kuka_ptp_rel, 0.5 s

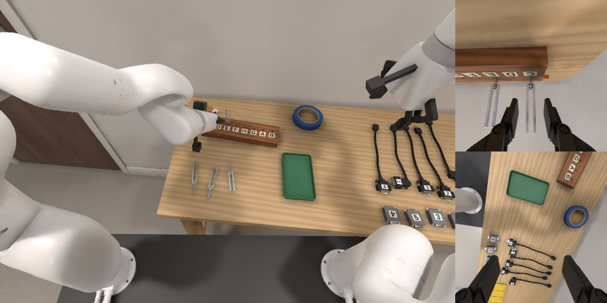R joints 48 -49 -36 127 -23 92 -81, 362 -371 1095, 5 8 -100, 98 19 7, 89. L joints 14 5 14 134 -126 15 -45, 525 77 895, 76 -17 -63, 23 97 1, 40. Camera -31 1 1495, 56 1 -83, 1 -100 0

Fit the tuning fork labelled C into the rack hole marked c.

L: PTP_REL {A1 -1.20, A2 -18.83, A3 -0.19, A4 11.15, A5 27.46, A6 -6.81, A7 -26.07}
